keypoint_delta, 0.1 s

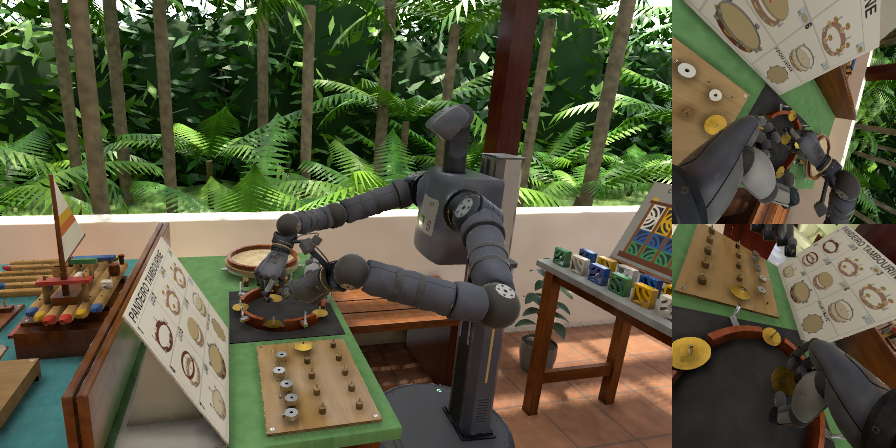R -153 544 1164, -1 100 -2, -37 -3 -93, 24, tips 16 20 106, 16 74 107, 6 45 65, -10 41 58, -22 41 53. L -76 398 1020, -23 0 97, 62 -77 14, 32, tips 15 -14 108, 16 -79 109, 6 -44 74, -10 -40 66, -21 -39 60. Base. Camera 581, 1 26 97, 100 -4 0

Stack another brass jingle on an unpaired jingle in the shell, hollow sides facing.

R502458501498500496501501504t499502499i500498500m500500500r500500500l500500500 L500500500503496501497503500t500500500i500500500m500500501r500500500l500500500 B500500500
